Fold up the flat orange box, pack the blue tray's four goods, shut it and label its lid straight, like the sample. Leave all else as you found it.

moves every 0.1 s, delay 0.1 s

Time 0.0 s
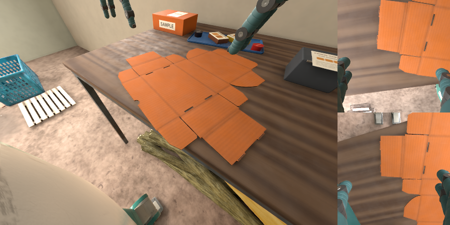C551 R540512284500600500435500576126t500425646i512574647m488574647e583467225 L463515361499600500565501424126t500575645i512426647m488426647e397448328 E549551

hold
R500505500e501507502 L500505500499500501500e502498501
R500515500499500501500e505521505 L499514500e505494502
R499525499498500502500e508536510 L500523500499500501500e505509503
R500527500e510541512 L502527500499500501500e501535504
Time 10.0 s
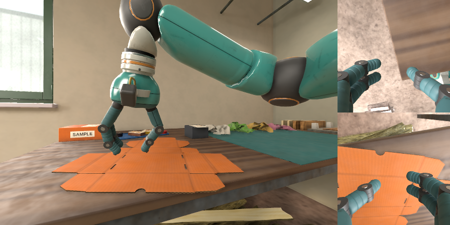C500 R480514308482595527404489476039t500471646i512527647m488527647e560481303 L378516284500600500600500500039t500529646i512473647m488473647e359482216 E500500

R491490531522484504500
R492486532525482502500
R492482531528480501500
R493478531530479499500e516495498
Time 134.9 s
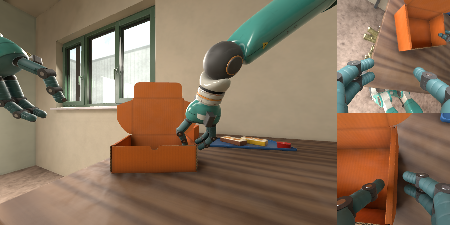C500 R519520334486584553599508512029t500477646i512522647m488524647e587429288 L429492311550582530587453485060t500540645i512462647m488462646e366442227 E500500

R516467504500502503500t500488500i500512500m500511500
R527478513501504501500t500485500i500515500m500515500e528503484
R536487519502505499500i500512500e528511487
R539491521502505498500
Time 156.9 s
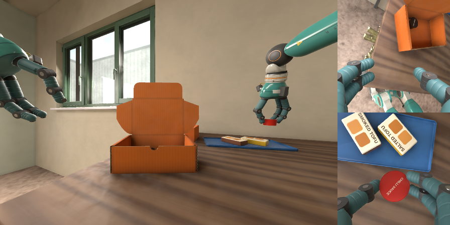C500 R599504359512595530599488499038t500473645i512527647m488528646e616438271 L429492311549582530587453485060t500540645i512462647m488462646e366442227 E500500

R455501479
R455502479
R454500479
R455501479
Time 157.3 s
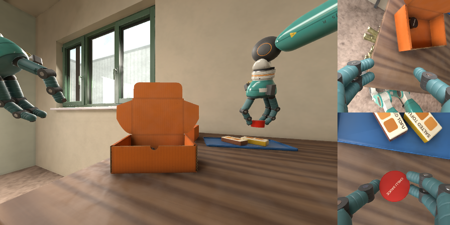C500 R580504349511595530599488499037t500473645i512527647m488528646e614435271 L429492311549582530587453485060t500540645i512462647m488462646e366442227 E500500

R455501479e485489508
R455501479e483488509
R455500480e481489511
R455501482e478490513
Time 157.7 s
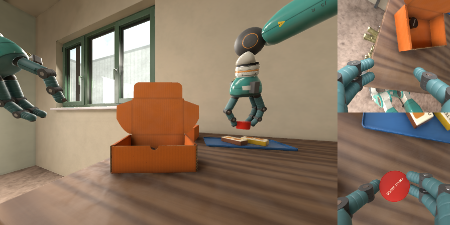C500 R560505340512595530599488499037t500473645i512527647m488528646e608431274 L429492311549582530587453485060t500540645i512462647m488462646e366442227 E500500

R454501485e473490515
R453500488e469491516
R452499493e465492517
R451499497
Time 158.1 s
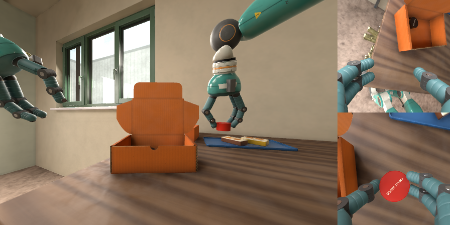C500 R540505334512595529599488499037t500473645i512527647m488528646e597426280 L429492311549582530587453485060t500540645i512462647m488462646e366442227 E500500

R451499499
R450500499
R451500500e457498512
R451499500
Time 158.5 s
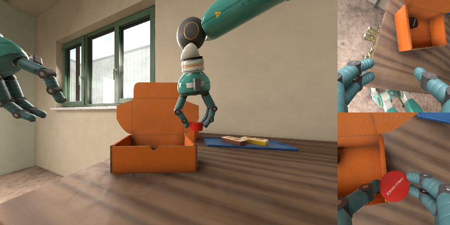C500 R521504334512595529599488499037t500473645i512527647m488528646e579425288 L429492311549582530587453485060t500540645i512462647m488462646e366442227 E500500

R450498500
R451499500
R452500500
R452501499
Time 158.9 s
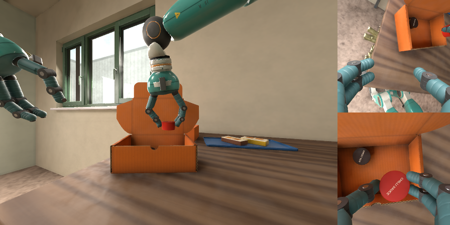C500 R500504334512595529599488499037t500473645i512527647m488528646e560426292 L429492311549582530587453485060t500540645i512462647m488462646e366442227 E500500

R462510499e463509501
R474522500
R486536501
R495545501
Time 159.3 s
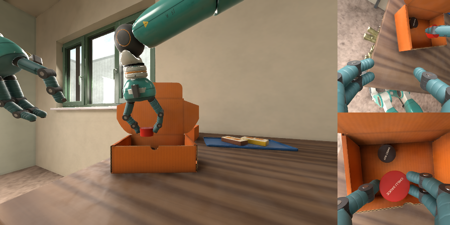C500 R482511333512595529599488499037t500473645i512527647m488528646e543431293 L429492311549582530587453485060t500540645i512462647m488462646e366442227 E500500

R500543500
R501535500
R500524500
R501515500
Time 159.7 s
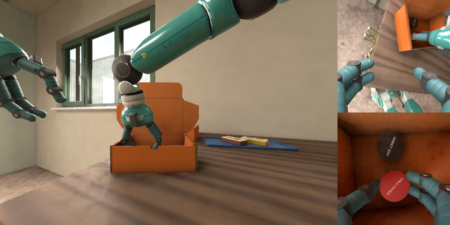C500 R482528333512595529599488499037t500473645i512527647m488528646e540440296 L429492311549582530587453485060t500540645i512462647m488462646e366442227 E500500

R500506500
hold
R500500500
hold
Rt500506499i500495499m500495499
Rt500502500i500498500m500498500
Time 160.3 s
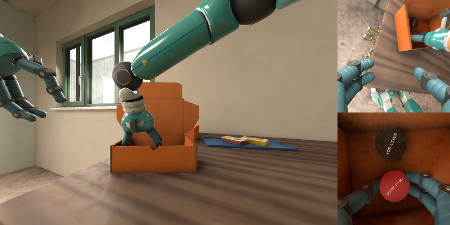C500 R482530334511595529599488499037t500473645i512527647m488528646e540442297 L429492311549582530587453485060t500540645i512462647m488462646e366442227 E500500

Rt500499500i500501500m500501500
Rt500498500i500502500m500502500
Rt500497500i500504500m500504500
Rt500496500i500504500m500504500
Ri500504500
